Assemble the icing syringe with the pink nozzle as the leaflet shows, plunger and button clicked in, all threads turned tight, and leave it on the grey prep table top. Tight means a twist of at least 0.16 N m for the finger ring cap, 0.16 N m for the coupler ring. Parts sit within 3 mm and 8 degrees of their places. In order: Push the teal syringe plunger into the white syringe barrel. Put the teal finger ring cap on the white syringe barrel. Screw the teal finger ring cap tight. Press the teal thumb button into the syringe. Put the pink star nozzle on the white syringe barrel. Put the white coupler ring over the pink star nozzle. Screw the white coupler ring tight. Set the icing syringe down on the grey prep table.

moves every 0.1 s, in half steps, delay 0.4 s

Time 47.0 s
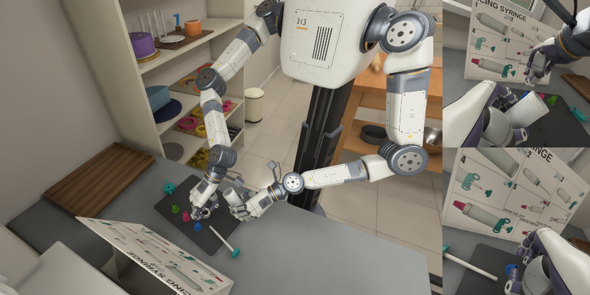C539 R478669362502600496418499442010t517529606i518563607m506544573r490540565l479539559e487591456 L506671376424548544551501586036t516479624i520428625m504428625r488428621l472431610e632621379

R504542499501506501500 L547530516521484549500e442502597
R503542497 L526538514517486539500e442504537
R499538499 L511534503508492523500e458504498
R499524499 L501520499502498509500e479502489
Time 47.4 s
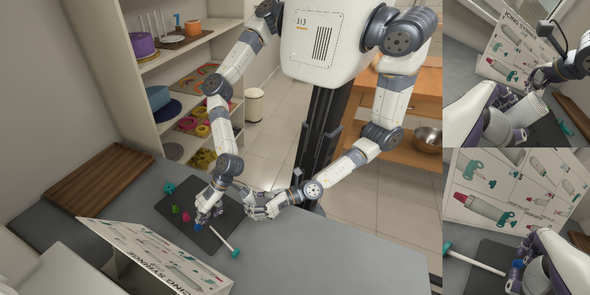C539 R480675361501600499415500448011t517529607i518565608m506544574r490540566l479539560e492594452 L518670376413525542544502590036t515479624i521428625m504428625r488428621l472431610e636626408

R500512500
hold
hold
hold
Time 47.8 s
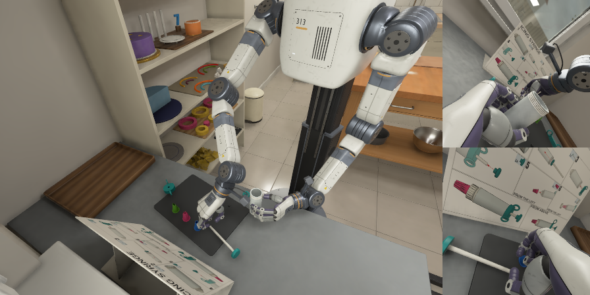C539 R480684361500600500414500449011t517529607i518565608m506544574r490540567l479539560e498597449 L523676378407500536536503593036t515479624i521428625m504428625r488428621l472431610e625626419

R498522504501502501500
R498544510
R501554510
R501544504
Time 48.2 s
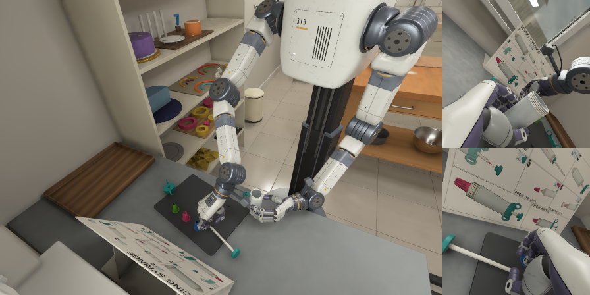C539 R481684361500600499414500449011t517529607i518565608m506544574r490540567l479539560e498597448 L523676378407500537537503593036t515479624i521428625m504428625r488428621l472431610e625626419

R500536500500500500500
R500532500
hold
R500508500
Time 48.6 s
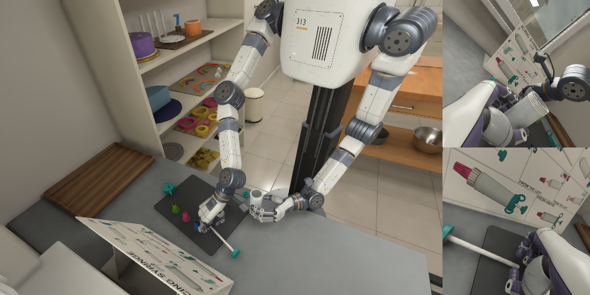C539 R480692362499600500414499450011t517529607i518566608m506544574r490540567l479539560e504600446 L523676378407500537537503593036t515479624i521428625m504428625r488428621l472431610e625626419

hold
hold
Rt501504500i500496501
Ll502503499
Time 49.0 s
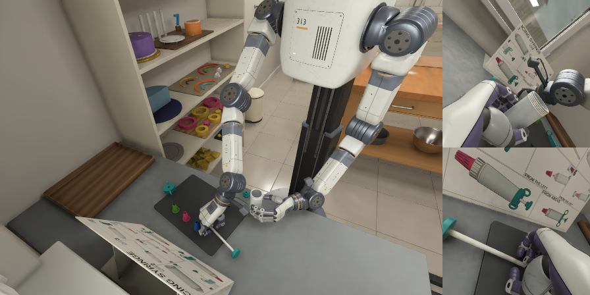C539 R480696362499600500414499450010t517529606i518565607m506544574r490540567l479539560e508601443 L523676378407500537537503593036t515479624i521428625m504428625r488428621l472431610e625626419

hold
Rt500503501i500496501
Ri500496501 Ll501502500
hold
Rt500502500i500496501
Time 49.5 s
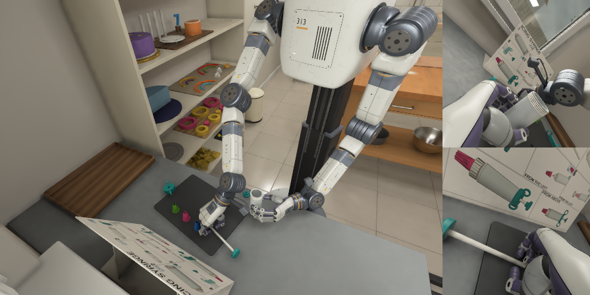C539 R480696362499600500414499450006t518532606i518562607m506544574r490540567l479539560e509601443 L523676378407500537537503593036t515479624i521428625m504428625r488428621l472431609e625626419

Rt500502500i500496501
Rt500502500i500496501
Rt500502500i500496501
Rt500500499i500499499r500500499l500500499
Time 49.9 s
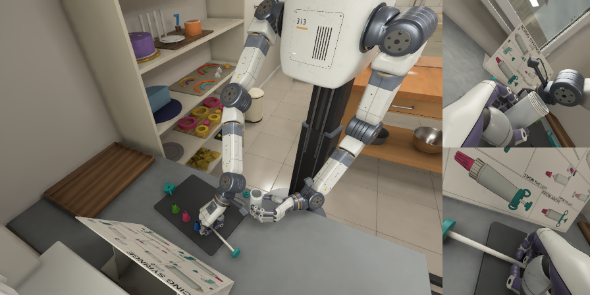C539 R480696362499600500414499450002t517535606i518559607m506544574r490540567l479539560e509601443 L523676378407500537537503593036t515479624i521428625m504428625r488428621l473431609e625626419

Rt501505497i501494497m500500497r500500497l501500498 Ll500502500
Rt502510494i502490494l501500497
Rt502511494m500500497r500500497
R503502503501498499500t501511495i502489495m500500497r500500497l501500497
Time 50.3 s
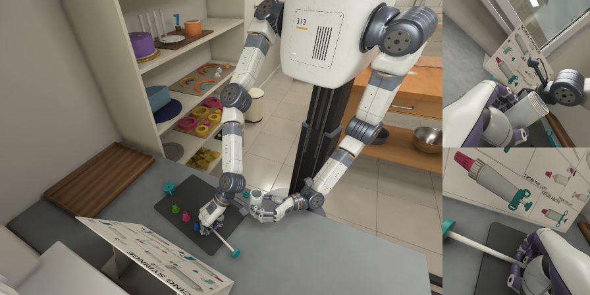C539 R480696362499600499414499450000t517536606i519556607m506544574r490540567l479539560e509601443 L523676378407500537537503593036t515479624i521428625m504428625r488427621l473431609e625626419

R504476502504494499500m500500497r500500497e467490514
R504446499507484502500i502489494m500500497r500500497l501500498e438478527
R507416490515458508500t501511495i501488493m500500497r500500497l500500498e421460527
R516406485525432515500e424448518
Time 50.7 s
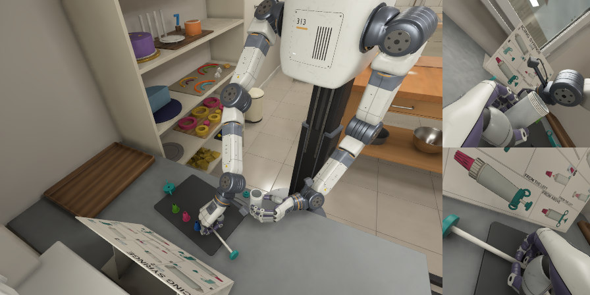C539 R480696362499600500414499450000t518538604i519555606m506544571r490540563l479539557e508601443 L523676378407500537537503593036t515479624i521428625m504428625r488427621l472430609e625626419

R528398477529416520500i501488493m500500497r500501497l500500498e435436503
R538396473529412522500e444428495
R548396475523414525500t502512493m500500497l500501498e451426491
R555396480519418526500e457426488
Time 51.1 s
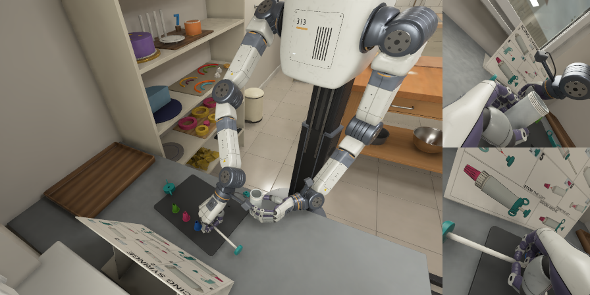C539 R481687362497600504421500439000t518538605i520554607m506544568r490540560l479539555e499597447 L522676378407500537537503593036t515479624i521428625m504428625r488428621l472431609e625626419

R560394485513420529500m500501498r499501499e459424491
R563396491506424530500e463424496
R565400500497426530500t502512494r500501499l500501499e463426504
R566404507493426528500
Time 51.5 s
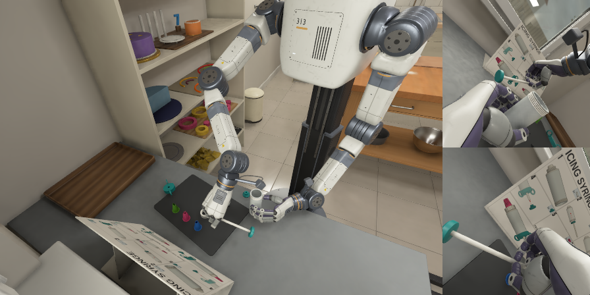C539 R488664357472595514473506404000t517538606i519554608m506544564r490541558l479540552e485580446 L523676378407500537537503593036t515479624i521428625m504428625r488427621l472431609e625626419

R566410513486426526500
R563420518482428525500r500502499l500501500
R556436522478428520500
R550450525477430516500
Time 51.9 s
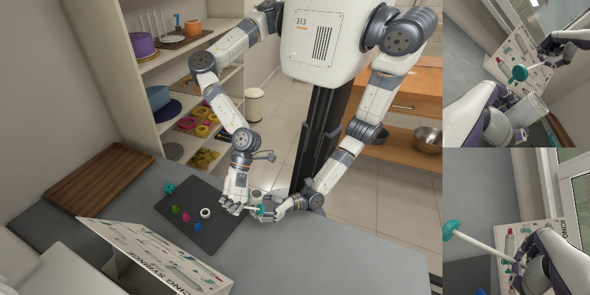C539 R498646355451587499517508402000t518538606i519554608m506545563r490542557l478540552e480569446 L523676378407500537537503593036t515479624i521428625m504428625r488427621l472431609e625626419

R537474523474432513500
R527496521474434510500
R515526516477440508500
R507542510480452505500
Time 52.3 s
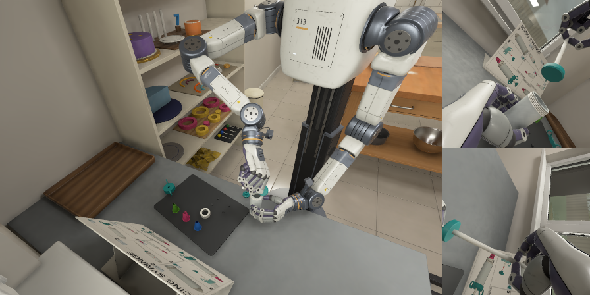C539 R511630357446576463561505421000t518538606i519554608m506545563r490543556l478542551e473559452 L523676378407500537537503593036t515479624i521428625m504428625r488427621l472431609e625626419

R503536506489470502500
hold
R501502499 Ll499502499
hold
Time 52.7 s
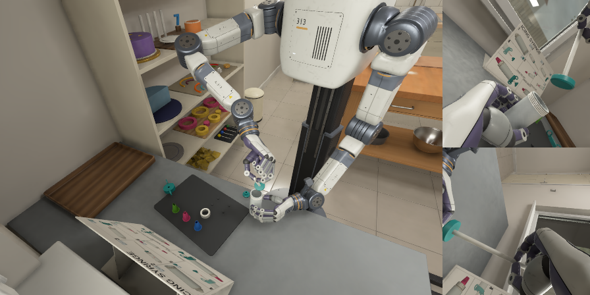C539 R518628360468561428591500459000t518538606i519554608m506545563r490544556l478542551e468564464 L523676378407500537537503593036t515479624i521428625m504428625r488427621l472431609e625626419

hold
hold
R495506507503502494500
R494514511506504492500
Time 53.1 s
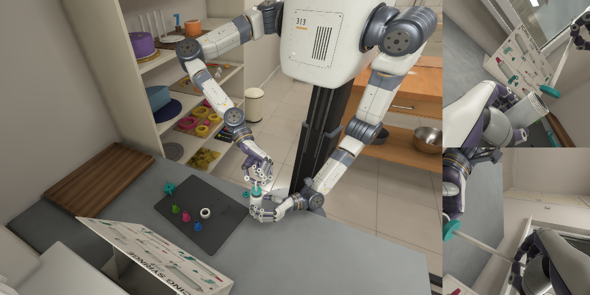C539 R518631360474559423594499467000t518538606i519554608m506545563r490544556l478542551e468566465 L523676378407500537537503593036t515479624i521428625m504428625r488427621l472431609e625626419

R495518510
R497516503
R497510494
R496506490t502511494i503488491 Lt498469490l501502500
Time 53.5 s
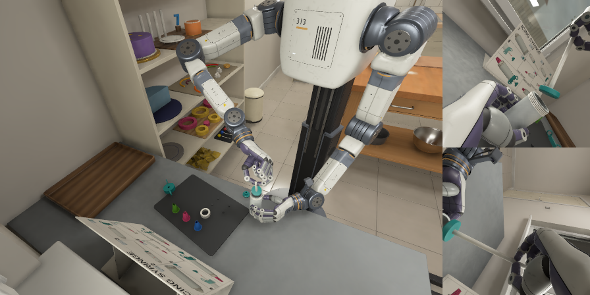C539 R518632361474560424594498466000t518538606i519554608m506545563r490544556l478542551e468566466 L522676378407500537537503593036t515479624i521428625m504428625r488427621l471431609e625626419

R496504487
R495504488
R498506491
R500508497497500500500
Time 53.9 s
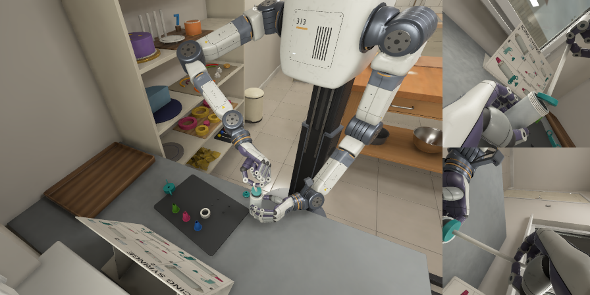C539 R517635361474562425594497465000t518538606i519554608m506545563r490544556l478542551e468567466 L522676378407500537537503593036t515479624i521428625m504428625r488427621l471431609e625626419

R505504509489500502500
R508498523476498506500
R510494534466498510500
R513496540463500513500
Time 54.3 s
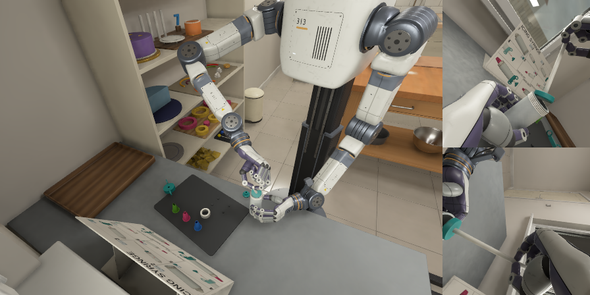C539 R517636359475562425594497465000t518538606i519554608m506545563r490544556l478542551e469569465 L523676378407500537537503593036t515479624i521428625m504428625r488427621l472431609e625626419

R515498543461500514500
R514500542463500513500
R506502530476500509500
hold
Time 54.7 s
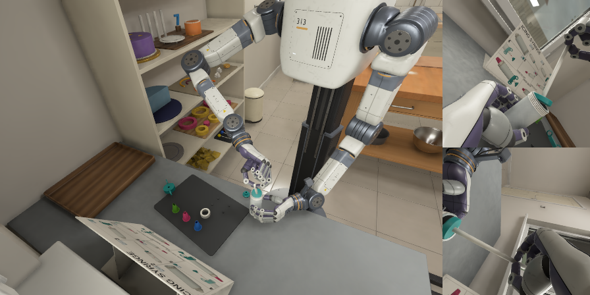C539 R518635363473547416594495467000t518538605i519554608m506545563r490544556l478542551e473586481 L523676378407500537537503593036t515479624i521428625m504428625r488427621l472431609e625626419

R499498499496500501500
R500502497 L499502499
hold
hold
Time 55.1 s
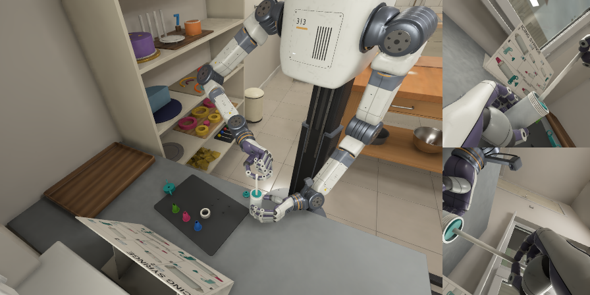C539 R520634370470528409595496468000t518538605i519554608m506545563r490544556l478542551e483600495 L523676378407500537537503593036t514479624i521428625m504428625r488427621l472431609e625626419

R503520506494500503500
R504542513487500504500
R506560519484500504500
R506558519483500505500
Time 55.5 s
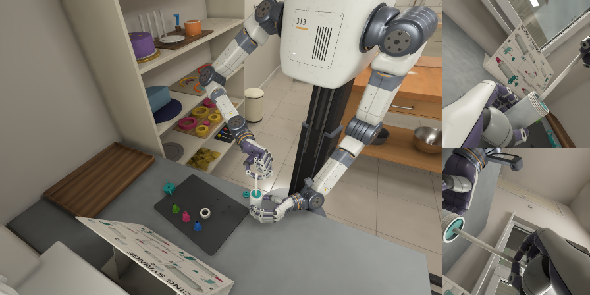C539 R520634370470527408595495468000t518538605i519554608m506545563r490544556l478542551e484601496 L523676378407500537537503593036t515479624i521428625m504428625r488427621l472431609e625626419

R505556517484500506500
R505558517486500505500 Lt500469490r500505499
R504556516486500505500t501510495i503487491
R502550514488500505500
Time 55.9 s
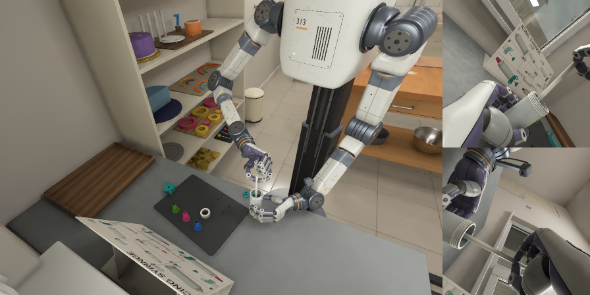C539 R521642372470519406595495469000t518538605i519554608m506545563r490544556l478542551e500614503 L523676378407500537537503593036t515479624i521428625m504428625r488427621l472431609e625626419

R502538509e548518496
R500526503e528510495
Re513506496
R499504499500502500500
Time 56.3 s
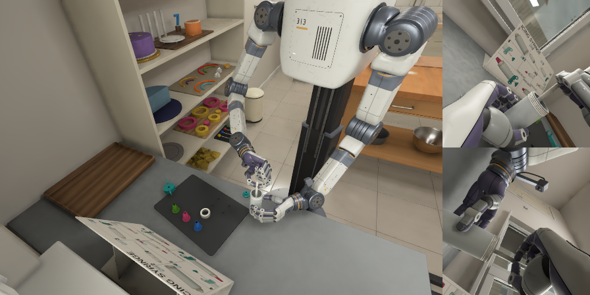C539 R522653375470508405595495470000t518538605i519554608m506545563r490544556l478542551e516621505 L523676378407500537537503593036t515479624i521428625m504428625r487427621l472431609e625626419

hold
hold
Rt502513494i504485489
R500502500t502514493i504484488
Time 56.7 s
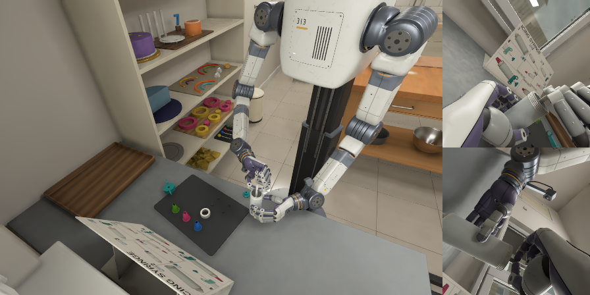C539 R522657376470506405595496470000t518538606i519554608m506545563r490544556l478542551e520623504 L523676378407500537537503593036t515479624i521428625m504428625r487427621l472431609e625626419

R500506500t502515492i504483487
R500510500
R499516501
R499520501
R499522501
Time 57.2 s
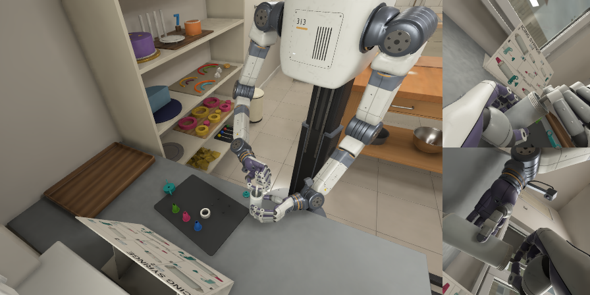C539 R522657376469506405595496469000t518538606i519554608m506545563r490544556l478542551e520623504 L523676378407500537537503593036t515479624i521428625m504428625r487427621l472431609e625626419

R497526503
hold
R496522504503500500500t505516490i504484489
hold
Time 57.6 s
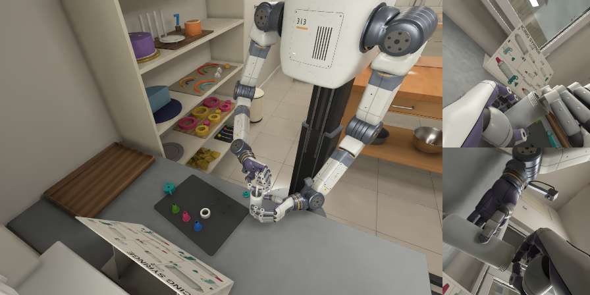C539 R522658376469505405595495469000t516539605i519554608m506545563r490544556l478542551e521623503 L523676378407500537537503593036t515479624i521428625m504428625r487427621l472431609e625626419

hold
R497514503
R498510504
R497506503
R497502503
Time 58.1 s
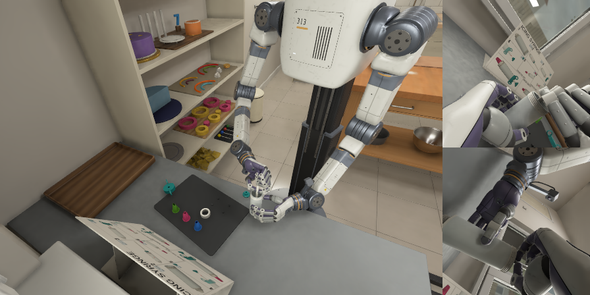C539 R522659376470505405595495470000t514539605i519554608m506545563r490544556l478542551e521623503 L523676378407500537537503593036t515479624i521428625m504428625r487427621l472431609e625626419

R497498503
R499494501
R500492500
R501490499
